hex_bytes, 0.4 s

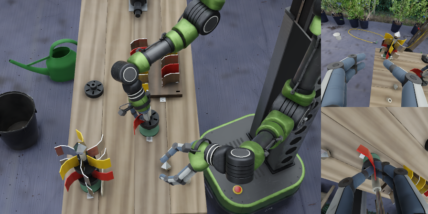R -84 1408 935, -2 99 14, -66 -12 74, 0, tips 0 -7 144, 12 6 146, -12 6 146. L 9 1170 596, -83 56 -6, -7 0 100, 40, tips 0 29 145, 12 -28 147, -12 -28 147. Base. Camera 1543, 0 82 57, 100 1 0

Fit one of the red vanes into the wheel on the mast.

7FD8037F8800800800FFF8006EB8A18008F488A8008FC88A800800800800800800AFC800800800800800800800800800800800800
